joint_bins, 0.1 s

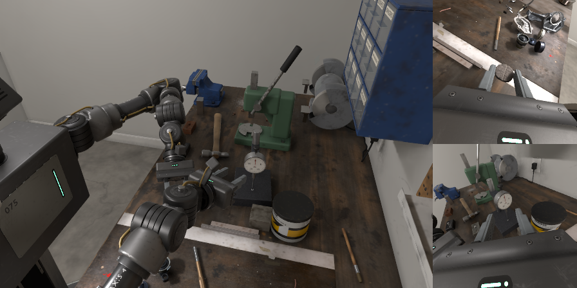R joints 90 10 -70 91 -36 -13 -88, 601 173 186, 37 89 -27, 93 -38 4, 46. L joints 91 64 -79 137 -42 1 -79, 448 152 67, 32 -77 -55, -92 -38 1, 39. Torso joints 597. Camera 703 -422 721, -19 79 -58, 97 24 0

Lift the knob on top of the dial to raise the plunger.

131 117 127 114 130 129 127 106 127 131 128 129 126 117 134 69 128
